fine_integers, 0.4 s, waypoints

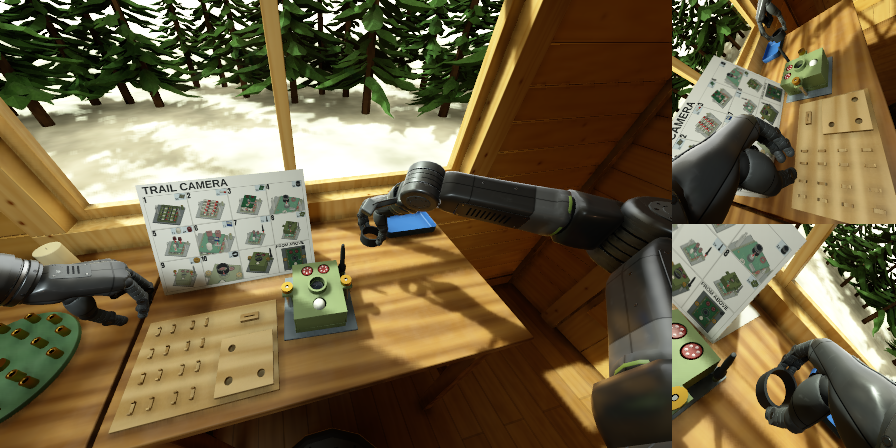R 514 -213 149, 0 0 -100, 97 25 0, 49, tips 15 13 124, 24 77 125, 6 77 125, -10 42 57, -22 41 52. L 378 289 172, 0 1 -100, -51 86 1, 13, tips 15 -33 125, 24 -61 126, 7 -61 126, -10 -41 66, -22 -39 59. Base. Camera 96 -19 564, 74 -17 -65, -22 -98 1
51443,-21307,14868,19223,24829,60,4930,1514,1312,12439,2376,7746,12535,638,7738,12538,-1024,4168,5689,-2151,4077,5166,37836,28893,17212,-8243,30303,92,1287,1500,-3289,12467,2417,-6077,12574,656,-6074,12565,-1004,-4052,6615,-2167,-3936,5921,0,0,0

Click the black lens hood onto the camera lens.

46668,-11021,18938,18340,25565,11,3471,1738,4434,11721,2182,6110,12223,619,6100,12103,-967,4129,5709,-2151,4177,5066,37914,28979,17176,-8226,30270,115,1222,1512,-3298,12467,2414,-6073,12575,658,-6069,12568,-1007,-4059,6557,-2147,-3938,5924,-29,20,-2
